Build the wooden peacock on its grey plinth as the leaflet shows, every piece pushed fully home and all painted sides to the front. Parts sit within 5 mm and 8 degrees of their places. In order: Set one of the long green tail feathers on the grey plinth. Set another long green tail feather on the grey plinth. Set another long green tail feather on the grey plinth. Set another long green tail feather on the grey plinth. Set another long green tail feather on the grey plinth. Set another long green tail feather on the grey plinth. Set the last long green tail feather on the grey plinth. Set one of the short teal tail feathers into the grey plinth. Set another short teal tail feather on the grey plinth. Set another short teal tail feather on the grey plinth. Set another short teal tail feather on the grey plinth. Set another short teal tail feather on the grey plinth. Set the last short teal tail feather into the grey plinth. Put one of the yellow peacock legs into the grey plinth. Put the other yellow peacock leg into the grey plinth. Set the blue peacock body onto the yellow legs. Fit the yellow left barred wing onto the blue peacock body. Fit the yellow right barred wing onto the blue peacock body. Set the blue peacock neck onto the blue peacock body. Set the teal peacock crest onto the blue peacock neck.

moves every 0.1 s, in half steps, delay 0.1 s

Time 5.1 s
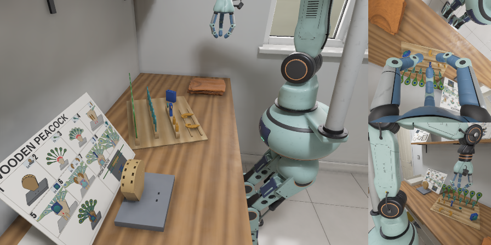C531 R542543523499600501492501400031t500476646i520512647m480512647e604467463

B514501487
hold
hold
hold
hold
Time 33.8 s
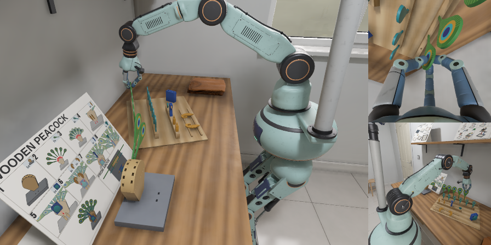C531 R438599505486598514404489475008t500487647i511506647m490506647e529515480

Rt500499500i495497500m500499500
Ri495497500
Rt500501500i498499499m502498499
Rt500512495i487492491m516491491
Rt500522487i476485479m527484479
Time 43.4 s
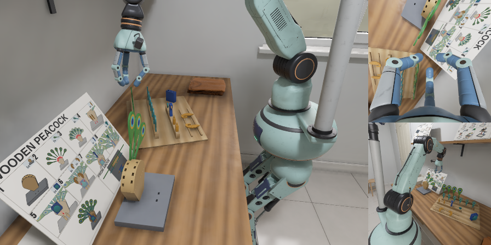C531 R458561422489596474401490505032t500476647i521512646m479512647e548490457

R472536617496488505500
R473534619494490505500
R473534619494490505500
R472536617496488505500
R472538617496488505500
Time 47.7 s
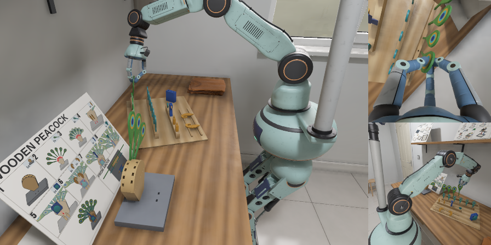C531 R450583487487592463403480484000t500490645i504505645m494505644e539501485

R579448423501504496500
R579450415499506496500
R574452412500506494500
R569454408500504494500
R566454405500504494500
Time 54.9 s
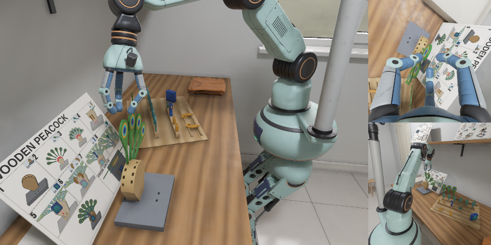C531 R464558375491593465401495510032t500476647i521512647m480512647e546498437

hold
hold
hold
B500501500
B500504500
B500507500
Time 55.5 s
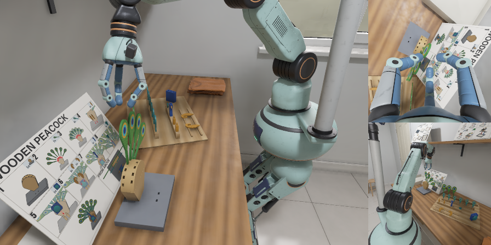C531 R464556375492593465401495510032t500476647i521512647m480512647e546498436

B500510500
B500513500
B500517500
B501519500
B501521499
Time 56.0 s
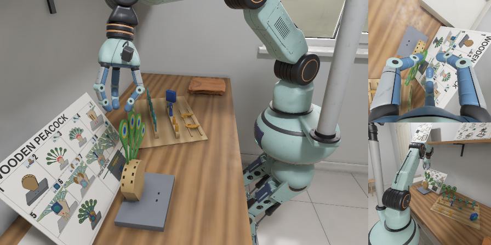C531 R463556367492593465401495510032t500476647i521512647m480512647e545498429

B501524499
B500527500
B500529500
R501500498 B500531500
B501532500
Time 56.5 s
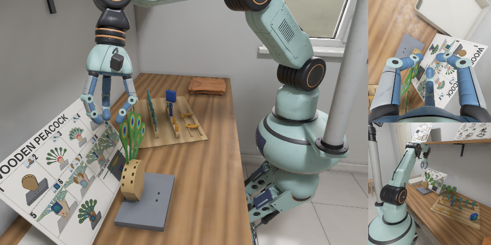C531 R461556352492593465401495510032t500476647i521512647m480512647e543498414

B501533499
B501535499
B501537500
B501538500
B500539499
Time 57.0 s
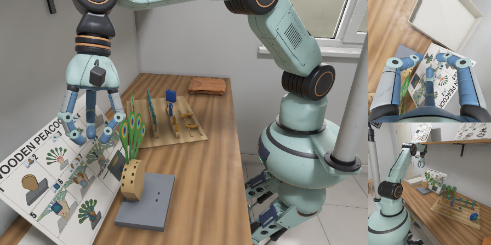C531 R458556333492593465401495510032t500476647i521512647m480512647e540498395

B500539499
B501540500
B501540500
B501539500
B501538499
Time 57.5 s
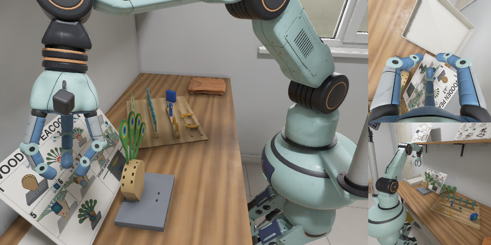C531 R455557312492593465401495510032t500476647i521512647m480512647e538498373

B501538499
B500538499
B500536500
B501535500
B501533500
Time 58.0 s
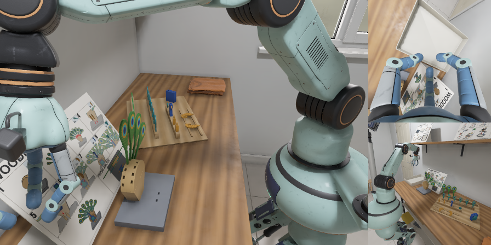C531 R453556292491593465401495511032t500476647i521512647m480512647e535498353

B500531500
B500530499
B501528499
B501525500
B500523500
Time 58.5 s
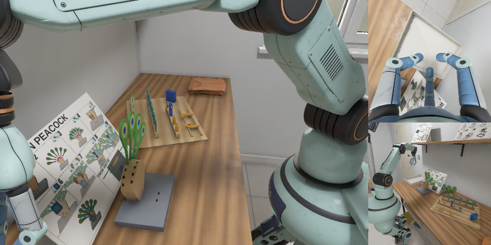C531 R451556277491593465401495511032t500476647i521512647m480512647e533498338

B500521500
B500518500
B501515500
B501512500
B500509500
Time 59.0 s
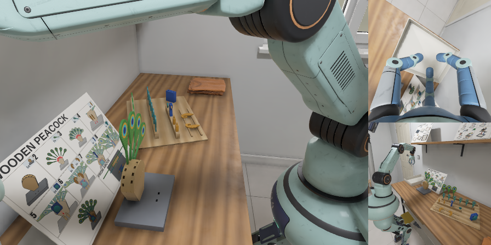C531 R449556268491593465401495511032t500476647i521512647m480512647e532498329

B500505500
B500502500
hold
hold
hold
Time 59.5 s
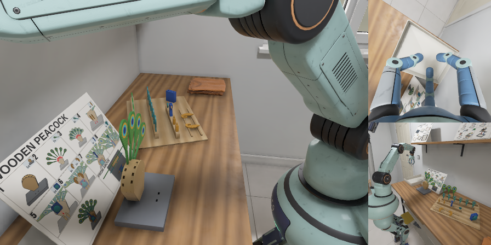C531 R449556267491593465401495511032t500476647i521512647m480512647e532498327

R502498515
R501496538502498501500
R502492571501496502500
R503490597503496503500
R504490614503496503500
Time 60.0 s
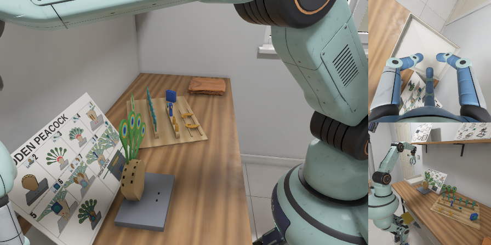C531 R450555280491594466401493509032t500476647i521512647m480512647e535492335

R505494623503494503500
R505496625504494501500
R503498624506494502500
R503502622505494504500
R504506620505494504500
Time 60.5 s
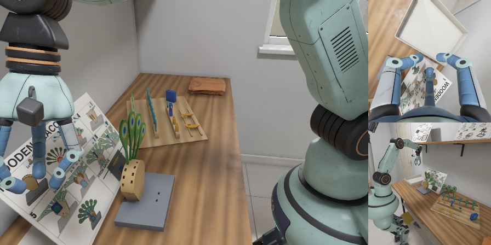C531 R451554314489594468401490503032t500476647i521512647m480512647e542484348

R505506623506494502500
R503508622506494502500
R504512620503494503500
R505514623503494503500
R505516625505494504500
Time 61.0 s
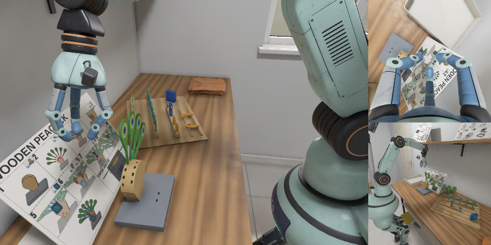C531 R452557347488595470401487497032t500476647i521512647m480512647e544483359

R503518622506496502500
R503520618506496502500
R504522618505494504500
R504524618505494504500
R504526618503496503500
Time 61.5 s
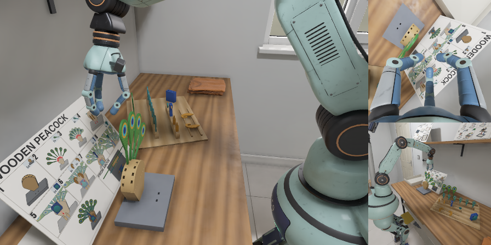C531 R453562380487596474402484491032t500476647i521512647m480512647e542486370

R504530620503496503500
R504532620505494504500
R503532616505494504500
R503534618505494504500
R503536618505496504500
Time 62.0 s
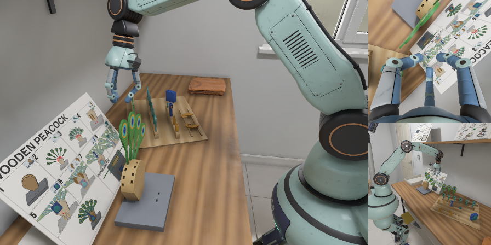C531 R454571413485596476403482485032t500476647i521512647m480512647e536495385

R505542616505496504500
R503556609505496504500
R504570599503496503500
R502564571503496503500
R501550544
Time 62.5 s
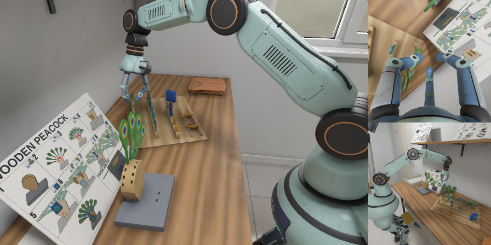C531 R454586440484596478404480481032t500476647i521512647m480512647e531511401

R500526521
R500510506
hold
hold
hold
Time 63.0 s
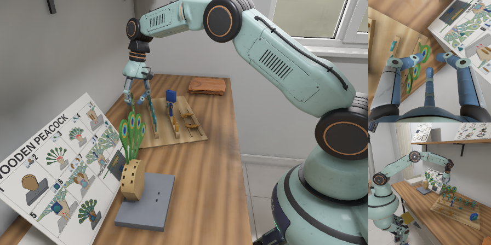C531 R455589443484596478404479480032t500476647i521512647m480512647e531513403

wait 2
R496512501t500506500i495497500m505497500
R493526502
R493536502t500506500m505497500
R498536501500498500500t500506500i495497500m505497500
R500530500t500506500i495497500m505497500
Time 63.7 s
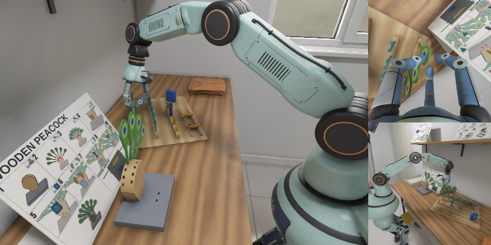C531 R453595443484596478404479480020t500483647i516510647m484509647e529516404

R500522500t500506500i495497500m505497500
R500512500t500506500i495497500m505497500
Rt500501500i495497500m505497500
Rt500500499i495496499m500499499
Ri494496499
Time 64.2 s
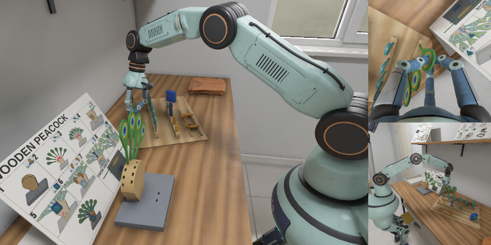C531 R453599443484596478404479479008t500488648i510507648m491507648e528517404

Ri494496499
Rt500513494i487492491m515491492
Rt500523487i476485480m527484481
Rt500530481i470481469m534480471
Rt500528481m531481471
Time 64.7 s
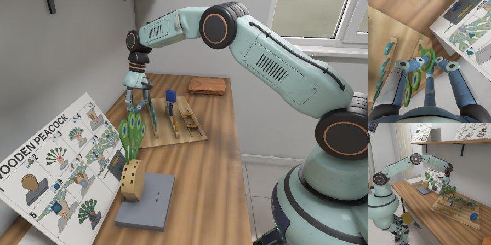C531 R453599443484596478404480480000t500490646i505505646m494505645e528517404

Ri471481471
R500498500m530481472
R500484500
R500470500
R504458501
R513452500
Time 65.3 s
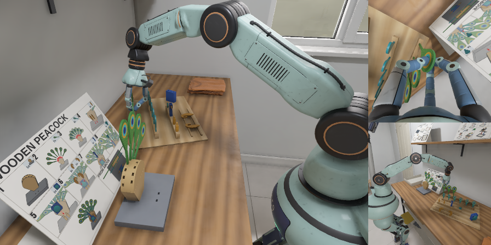C531 R454595443484596479404480480000t500490646i504505646m494505645e529515403

R532444491504502499500
R555440475507502498500
R570448446513504500500
R578460421517506499500
R577468402522506496500
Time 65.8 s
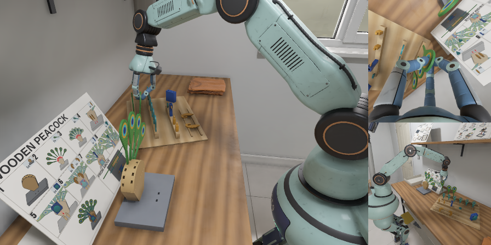C531 R466581436483598486404481481000t500490646i504505646m495505645e543491389

R572472392525508495500
R565476388525508495500
R560480384526508495500
R552484380526510495500
R543486375529510494500
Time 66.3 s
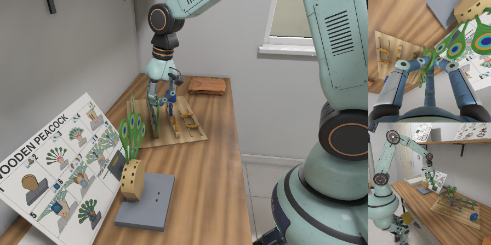C531 R485575406485598511402487485000t500490646i504505646m495505645e565473364

R531492374531510495500
R522498371531510495500
R508504369531512495500
R495508371530512496500
R480516371532512497500
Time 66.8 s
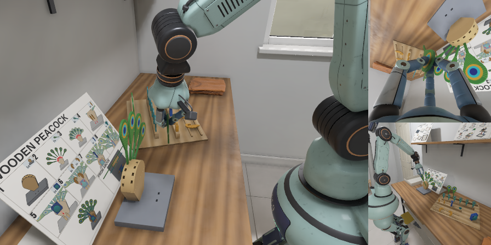C531 R491573372491591540401494492000t500490646i504505646m495505645e568471354

R467522371533512495500
R455528376531512495500
R445534383530510496500
R436538391528510498500
R428540397528510498500
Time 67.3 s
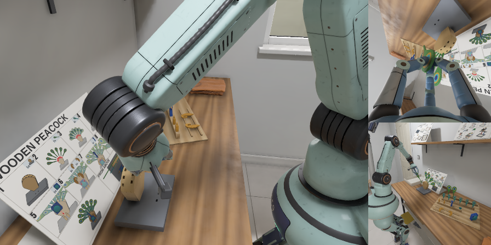C531 R480579340499575566400498501000t500490646i504505646m495505645e541488332

R420544403526508497500
R415548414526508497500
R421552443521506498500
R434554476517504499500
R458542506511502499500
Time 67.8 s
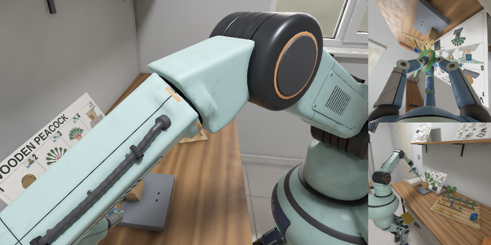C531 R460591318506559581400499509000t500490646i504505646m495504645e521524312

R481528521
hold
R498504506
hold
R499500502
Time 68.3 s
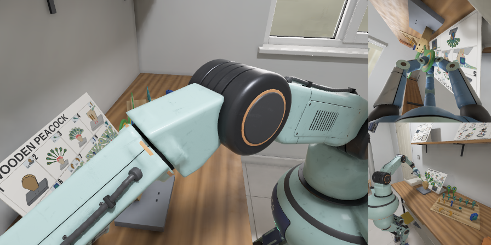C531 R457596321507556583400499509000t500490646i504505646m495504645e519528312

hold
hold
hold
hold
R501502504499498502500
R502504509
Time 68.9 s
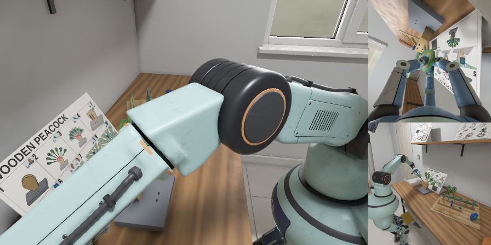C531 R456596321507556582400499509000t500490646i504505646m495504645e520527312

R503504511499496502500
R501504511
R501504511
R501504511
R501504511
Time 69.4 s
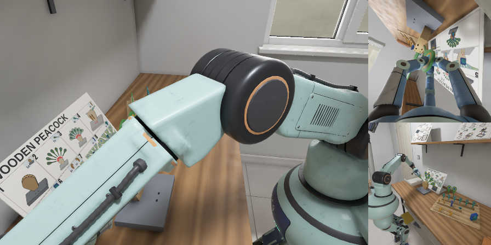C531 R457597324504556582400497507000t500490646i504505646m495504645e520524314

R500506513
R501508517
R499500502
hold
hold
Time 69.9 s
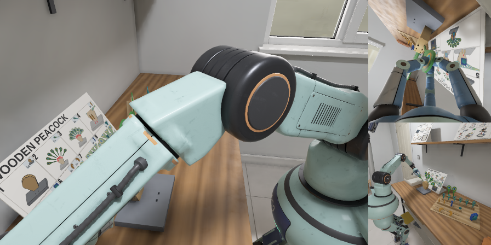C531 R457597324504557582400497507000t500490646i504505645m495505645e520524314

hold
hold
hold
R499500498
R498498493
hold
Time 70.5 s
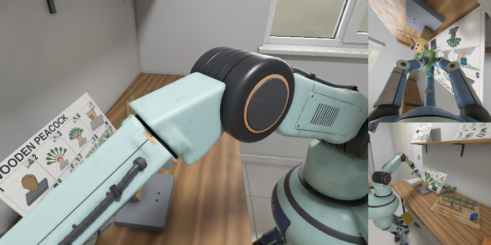C531 R457596323504557582400497507000t500490646i504505645m495505645e520524313

hold
hold
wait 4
R500500500501502498500
R501502498
R500502500499502498500
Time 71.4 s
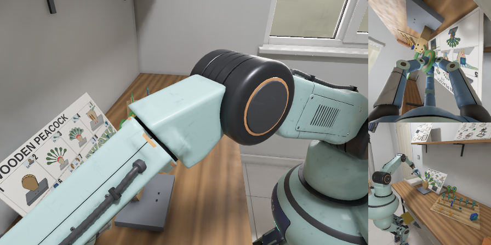C531 R457596323505556583400498508000t500490646i504505645m495505645e520525313

R500502506
R501504511
R501504511
R502504509
R502504509
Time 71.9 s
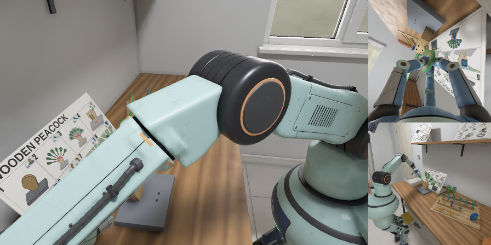C531 R457597325506557582400499508000t500490646i504505645m495505645e519525314

R501504511
R501504511
R502504509
R502504509
R502506509
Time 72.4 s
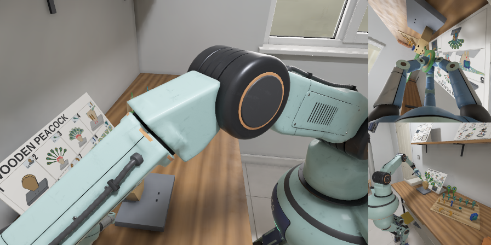C531 R457598327506557582400499508000t500490646i504505645m495505645e519524316

R502506509
R501504511
R501504511
R502504507
hold
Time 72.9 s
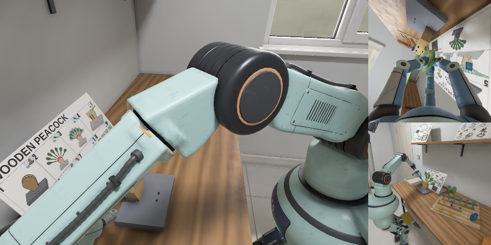C531 R458599329506557582400499508000t500490646i504505645m495505645e519523316

R500502506
hold
hold
R499500502
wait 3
R500500500
hold
Ri472481471m529481472
Rm528481472
Rt500519488i480486481m520486482
R501502504t500506497i496495496m504495496
R500502506t500499500i504500500m496501500
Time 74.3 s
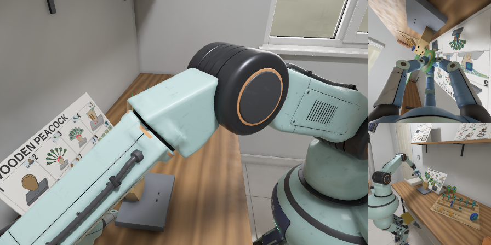C531 R458599329506557582400499508001t500490646i505505645m494505645e519523316

R500502506t500497500i506501501m493501501
Rt500495500i509503501m491502501
Rt500486500i517507501m484507501
Rt500486500m487506501
Rt500493500i509504500m492504501
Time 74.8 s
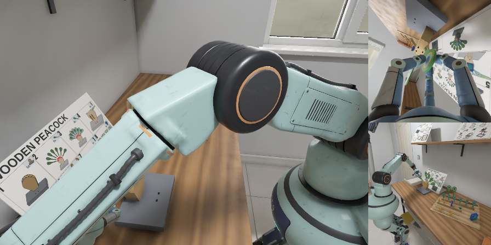C531 R458600330506557582400499508030t500476646i520511646m480511646e519523317

Ri502501500m498501501
hold
Rm501500500
Ri499500500
R501498498m501500500
R500492487
R499484477i499500500m501500500
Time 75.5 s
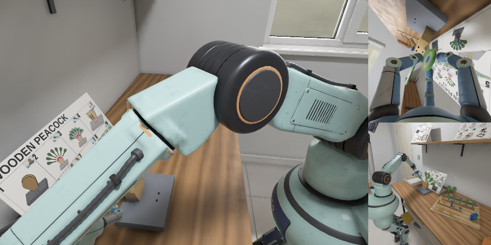C531 R458599329506557582400499508034t500475646i522512646m478512647e519523316

R496472463
R496456463
R501438490496498501500
R507424527491496502500
R511410560487494500500
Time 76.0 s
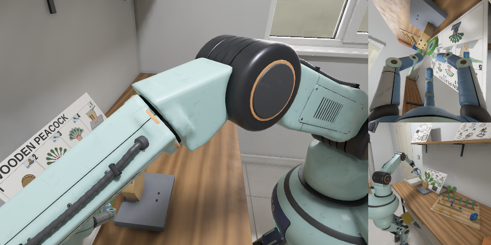C531 R458585325505559580400499507033t500475646i521512646m479512647e523515317

R512404579485494500500
R511408589485494500500
R509412595485494500500
R509418603484492499500
R508424607482492499500
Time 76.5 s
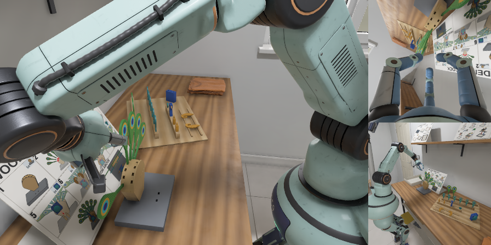C531 R460561350499570571400499500033t500475646i521512646m479512647e537490337

R505432610481492501500
R501440615481492501500
R501452621479492500500
R501466623479492500500
R495478628479490500500
